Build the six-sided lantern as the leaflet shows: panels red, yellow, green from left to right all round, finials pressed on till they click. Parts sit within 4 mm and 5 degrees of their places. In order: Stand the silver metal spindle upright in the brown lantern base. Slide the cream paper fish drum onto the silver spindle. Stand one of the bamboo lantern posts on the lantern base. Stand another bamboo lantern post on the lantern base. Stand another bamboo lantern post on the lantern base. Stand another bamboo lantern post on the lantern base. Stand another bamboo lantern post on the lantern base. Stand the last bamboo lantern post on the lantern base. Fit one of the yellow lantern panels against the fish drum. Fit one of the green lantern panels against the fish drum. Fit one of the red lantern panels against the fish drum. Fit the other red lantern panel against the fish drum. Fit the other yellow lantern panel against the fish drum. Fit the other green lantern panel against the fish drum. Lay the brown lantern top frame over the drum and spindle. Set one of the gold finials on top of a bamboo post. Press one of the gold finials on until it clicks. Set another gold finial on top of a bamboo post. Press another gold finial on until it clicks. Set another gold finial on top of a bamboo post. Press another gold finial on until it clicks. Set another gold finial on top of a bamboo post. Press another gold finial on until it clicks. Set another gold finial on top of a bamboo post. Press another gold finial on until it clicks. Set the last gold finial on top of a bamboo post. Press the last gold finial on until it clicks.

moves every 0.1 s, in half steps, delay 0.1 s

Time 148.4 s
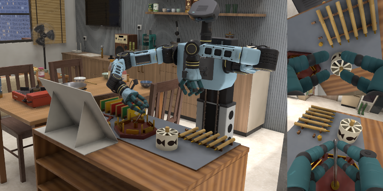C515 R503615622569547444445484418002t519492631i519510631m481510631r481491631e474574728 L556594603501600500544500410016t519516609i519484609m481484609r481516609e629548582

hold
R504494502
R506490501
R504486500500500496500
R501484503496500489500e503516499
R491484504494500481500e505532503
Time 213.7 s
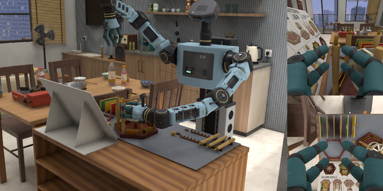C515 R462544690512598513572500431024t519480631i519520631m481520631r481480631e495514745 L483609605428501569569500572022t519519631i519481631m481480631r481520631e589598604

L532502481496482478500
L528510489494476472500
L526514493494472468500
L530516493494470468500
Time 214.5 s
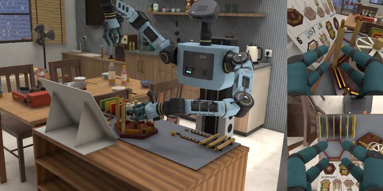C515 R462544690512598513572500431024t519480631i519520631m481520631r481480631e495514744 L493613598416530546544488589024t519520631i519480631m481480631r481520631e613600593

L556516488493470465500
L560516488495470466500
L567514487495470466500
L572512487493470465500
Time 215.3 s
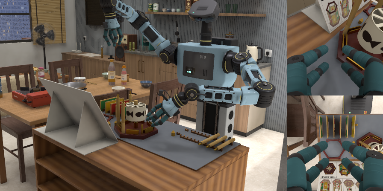C515 R463544690512598513572500431024t519480631i519520631m481520631r481480631e495514744 L514620593425565512505487599024t519520631i519480631m481480631r481520631e632585584

L594504492494468463500
L596504493496468464500
L596506493497468462500
L595510490499470462500
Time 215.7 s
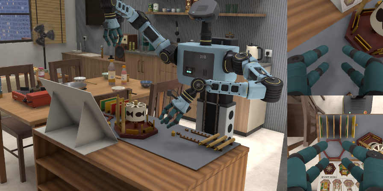C515 R463544690512598513572500431024t519480631i519520631m481520631r481480631e495514744 L529621591439579497484492598024t519520631i519480631m481480631r481520631e639579583

L593514489503470463500
L589520489506468465500
L586524490509468464500
L580528489513468466500
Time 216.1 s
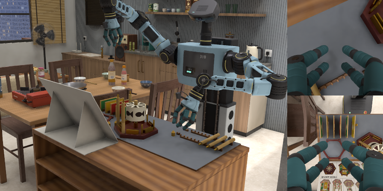C515 R463544690512598513572500431024t519480631i519520631m481520631r481480631e495514744 L545623589457589488465496594024t519520631i519480631m481480631r481520631e645577584

L575534489516468468500
L569536488518466469500
L565536491518466469500
L561534495518468469500
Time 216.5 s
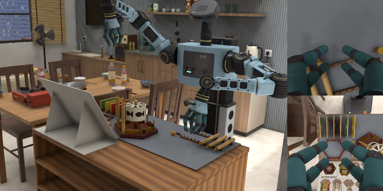C515 R463544690512598513572500431024t519480631i519520631m481520631r481480631e495514744 L559629586476596489447497585024t519520631i519480631m481480631r481520631e648576585

L560532497519470471500
L552526499517474475500
L540518500513478480500
L526510502507486486500
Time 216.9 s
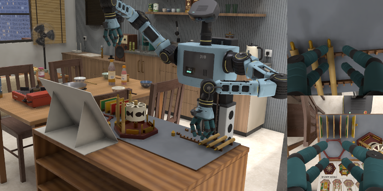C515 R463544690512598513572500431024t519480631i519520631m481520631r481480631e495514744 L569634585494600496433498574024t519520631i519480631m481480631r481520631e649576585

L513504502504492493500
hold
hold
L502500501
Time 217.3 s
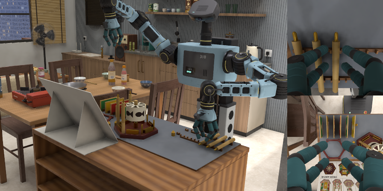C515 R463544690512598513572500431024t519480631i519520631m481520631r481480631e495514744 L572636586500600500428500569024t519520631i519480631m481480631r481520631e649577585

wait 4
L499500502
hold
hold
hold
L499510502
L496520503500502500500
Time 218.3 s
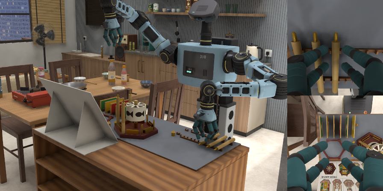C515 R463544690512598513572500431024t519480631i519520631m481520631r481480631e495514744 L572636585500600500428500569024t519520631i519480631m481480631r481520631e649577585

L497526501
L498526499e492502498
L500520500
hold
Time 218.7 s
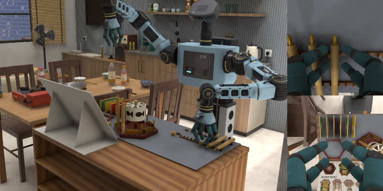C515 R463544690512598513572500431024t519480631i519520631m481520631r481480631e495514744 L571640585500600500428500570024t519520631i519480631m481480631r481520631e648578585

hold
hold
hold
Lt500496500i500505500m500505500r500495500
L503498504
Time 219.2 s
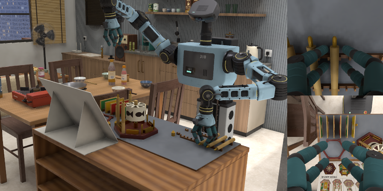C515 R463544690512598513572500431024t519480631i519520631m481520631r481480631e495514744 L571641585500600500428500570023t519520631i519480631m481480631r481520631e647578585

Lt500496500i500505500m500505500r500495500
Lt500496500i500505500m500505500r500495500
Lt500496500i500501500m500501500r500495500
L502496501t500496501r500497500
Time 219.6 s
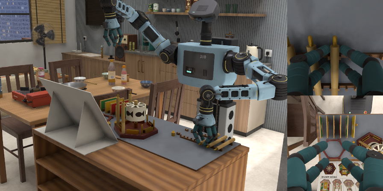C515 R463544690512598513572500431024t519480631i519520631m481520631r481480631e495514744 L571641586500600500428500570014t519515631i519485632m481485632r481515631e648578585

L502480501t500499499i500506498m500505498r500496498
L500462500t500495497i500514494m500514495r500489495
L490442493495502506500t500490495i500521491m500521491r500482492
L477432484489504512500t500488495i500521491m500521491r500480491
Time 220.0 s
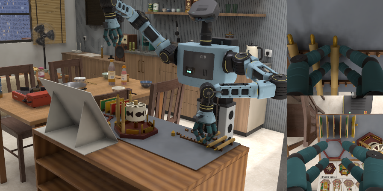C515 R463544690512598513572500431024t519480631i519520631m481520631r481480631e495514744 L571637585500600499429500570011t519514630i519486631m481486631r481513631e648577585

L459434475483508520500i500519492m500519491
L443444471477512527500
L431452472476516530500
L428456475474520534500
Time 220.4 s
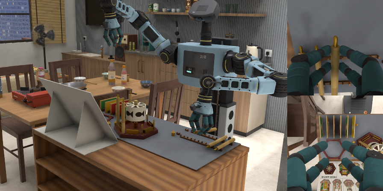C515 R463544690512598513572500431024t519480631i519520631m481520631r481480631e495514744 L563627581487599490432499573010t519513630i519487631m481487631r481513631e647575584

L429456477474520534500
L429456482474520534500
L426458487475520537500
L425458493477522537500
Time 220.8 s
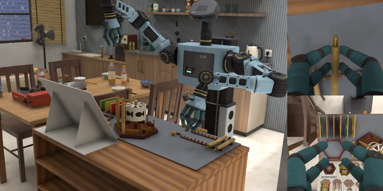C515 R463544690512598513572500431024t519480631i519520631m481520631r481480631e495514744 L550620577467592479441498581010t519513630i519487631m481487631r481513631e645575584

L424460500478522538500
L426460505478522538500e492504498
L426462509480522539500e487504498
L428462513482522540500
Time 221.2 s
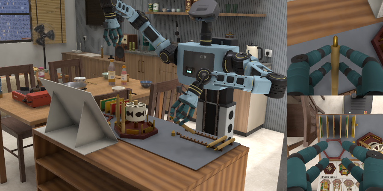C515 R463544690512598513572500431024t519480631i519520631m481520631r481480631e495514744 L537613576446580473452497588010t519513630i519487631m481487631r481513631e643576583

L432462519484522541500
L434464525484522541500
L437464531484522541500
L440462535485522542500
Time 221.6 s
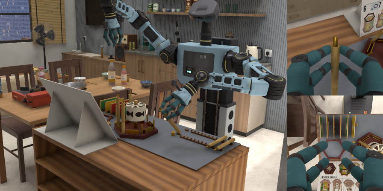C515 R463544690512598513572500431024t519480631i519520631m481520631r481480631e495514744 L524606579426563474465497593010t519513630i519487631m481487631r481513631e641577583

L444462539486520540500
L447464543488520541500
L451466549487520543500
L454470555487518543500
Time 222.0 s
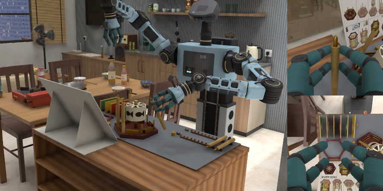C515 R463544690512598513572500431024t519480631i519520631m481520631r481480631e495514744 L514600586412542480476497597010t519513630i519487631m481487631r481513631e639582584

L458474561489516544500e478560520
L459478567489514544500e477574528
L465486570492512543500e475586541
L471494566492510538500e476598553
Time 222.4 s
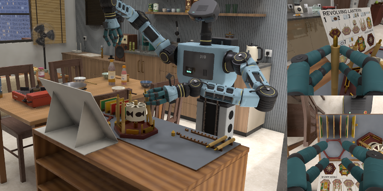C515 R463544690512598513572500431024t519480631i519520631m481520631r481480631e495514744 L506594596403518486486499599010t519513630i519487631m481487631r481513631e635591587

L481506551494506530500e483590556
L490516533496502521500e492574552
L497516519e497546537
hold
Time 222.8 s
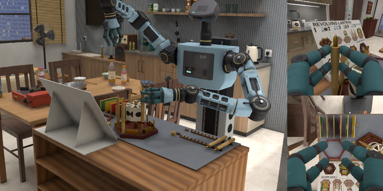C515 R462544690512598513572500431024t519480631i519520631m481520631r481480631e495514744 L503595604401502489489500599010t519513630i519487631m481487631r481513631e632605595

L503504504
hold
hold
hold
L501498498502500501500
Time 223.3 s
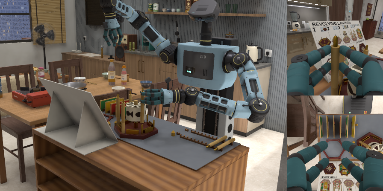C515 R462544690512598513572500431024t519480631i519520631m481520631r481480631e495514744 L503596604401500489489500599010t519513630i519487631m481487631r481513631e632608598

L502498496503500499500
L502498496
hold
L503506499
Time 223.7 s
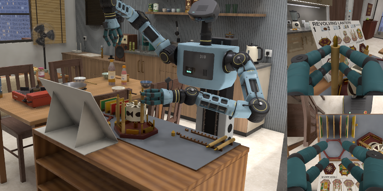C515 R462544690512598513572500431024t519480631i519520631m481520631r481480631e495514744 L502596604401501489489499599010t519513630i519487631m481487631r481513631e632608597

L503514499
L502522501
L502530501
L504542502
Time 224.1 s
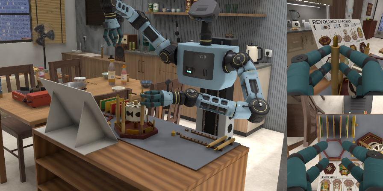C515 R463544690512598513572500431024t519480631i519520631m481520631r481480631e495514744 L502599604401501489489499599010t519513630i519487631m481487631r481513631e632609598

L504554502
L502556501t500488495i500518492r500480490
L502548501
L502532501
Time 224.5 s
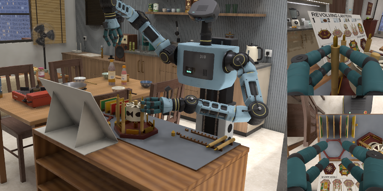C515 R463544690512598513572500431024t519480631i519520631m481520631r481480631e495514744 L502607604401501489489499599010t519513630i519487631m481487631r481513631e633613603

hold
hold
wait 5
L504496500
hold
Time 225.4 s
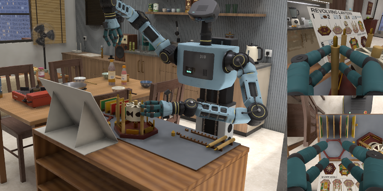C515 R462544690512598513572500431024t519480631i519520631m481520631r481480631e495514744 L502610604401501489489499599010t519513630i519487631m481487631r481513631e634616605

hold
hold
L502502501t500491497i500513495m500514494r500484493
L502504501t500497499i500505498m500505498r500495498
Lt500501500i500499500m500499500r500501500
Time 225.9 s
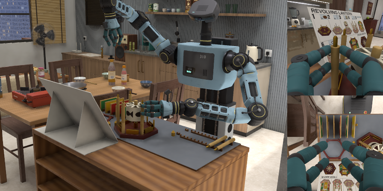C515 R462544690512598513572500431024t519480631i519520631m481520631r481480631e495514744 L503610604401501489489499599011t519513630i519487631m481487631r481513631e634615605

Lt500503500i500497500m500497500r500503500
Lt500505500i500496500m500496500r500505500
L504498500
L521492502t500502500i500496500m500497500
L541486503501500498500t500501500r500502500
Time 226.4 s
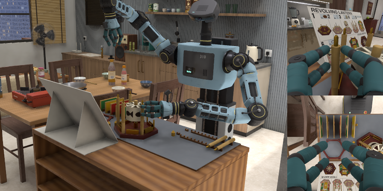C515 R462544690512598513572500431024t519480631i519520631m481520631r481480631e495514744 L503611604401501489489499599019t519518631i519483631m481483631r481518631e634616606

L555488499504498493500m500498500
L556492490505494485500e548456466
L549504478508490475500e537444454
L543516468512486468500t500501501e524436447
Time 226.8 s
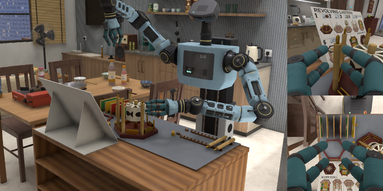C515 R463544690512598513572500431024t519480631i519520631m481520631r481480631e495514744 L510609603401505488488498599023t519519631i519480631m481480631r481520631e641612603

L543524464515484463500
L547526461515482458500
L552526464515482456500
L557524468515484456500
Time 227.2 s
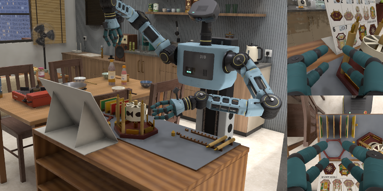C515 R462544690512598513572500431024t519480631i519520631m481520631r481480631e495514744 L517613597405526480478494597024t519520632i519480631m481480631r481520631e645602595

L562522471515484456500
L565520473515484456500
L569516474515482456500
L573514479515482456500
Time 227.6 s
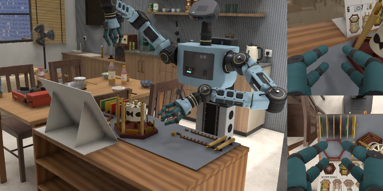C515 R463544690512598513572500431024t519480631i519520631m481520631r481480631e495514744 L527618592417550475467492594024t519520632i519480631m481480631r481520631e648593591

L577510481515482456500
L581508485517482457500
L584508484517482457500e515462492
L584510484517482457500e514464494
